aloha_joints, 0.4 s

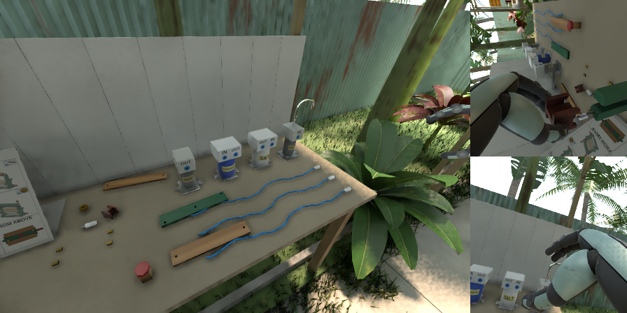R joints 6 63 51 112 125 -78 36, 400 -424 413, 48 62 -62, 80 -2 60, 62, tips 13 2 104, 17 77 106, 3 76 105. L joints -44 63 70 101 149 -89 -81, 266 590 274, 67 24 -70, -35 94 -1, 29, tips 13 -19 104, 18 -60 105, 4 -61 105. Torso joints 273. Base. Camera 130 -7 577, 81 -7 -58, -8 -100 1
[-0.764, 1.096, 1.215, 1.764, 2.603, -1.555, -1.406, 0.36, 0.013, -0.019, 0.104, 0.018, -0.060, 0.105, 0.004, -0.061, 0.105, 0.107, 1.093, 0.887, 1.950, 2.180, -1.369, 0.627, 0.77, 0.013, 0.002, 0.104, 0.017, 0.077, 0.106, 0.003, 0.076, 0.105, 0.273, 0.000, 0.000, 0.000]

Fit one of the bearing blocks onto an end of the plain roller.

[-0.711, 1.038, 1.165, 1.777, 2.538, -1.574, -1.423, 0.17, 0.014, -0.034, 0.101, 0.017, -0.050, 0.103, 0.004, -0.056, 0.104, 0.107, 1.095, 0.889, 1.949, 2.181, -1.370, 0.628, 0.77, 0.013, 0.002, 0.104, 0.017, 0.077, 0.105, 0.003, 0.076, 0.105, 0.272, 0.000, 0.000, 0.000]
